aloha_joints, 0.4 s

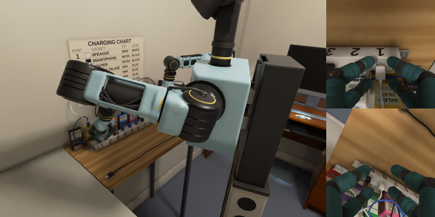R joints 77 99 -82 138 85 -81 -64, 332 -337 142, 9 2 -100, -24 97 0, 27, tips 19 -22 131, 19 22 131, -19 18 131, -19 -18 131. L joints 103 12 -125 94 76 -46 -21, 523 -6 64, 37 -15 -92, 37 93 0, 17, tips 19 16 131, 19 -16 131, -19 -20 131, -19 20 131. Torso joints 691. Base. Camera 10 636 579, 29 -86 -42, -94 -34 5
[1.791, 0.216, -2.179, 1.635, 1.323, -0.798, -0.368, 0.15, 0.019, 0.016, 0.131, 0.019, -0.016, 0.131, -0.019, -0.020, 0.131, -0.019, 0.020, 0.131, 1.348, 1.720, -1.426, 2.409, 1.489, -1.411, -1.120, 0.24, 0.019, -0.022, 0.131, 0.019, 0.022, 0.131, -0.019, 0.018, 0.131, -0.019, -0.018, 0.131, 0.691, 0.000, 0.000, 0.000]

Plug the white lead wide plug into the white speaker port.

[1.792, 0.216, -2.177, 1.637, 1.325, -0.800, -0.368, 0.06, 0.019, 0.011, 0.131, 0.019, -0.011, 0.131, -0.019, -0.010, 0.131, -0.019, 0.015, 0.131, 1.348, 1.720, -1.426, 2.409, 1.488, -1.411, -1.119, 0.25, 0.019, -0.022, 0.131, 0.019, 0.022, 0.131, -0.019, 0.019, 0.131, -0.019, -0.018, 0.132, 0.691, 0.000, 0.000, 0.000]
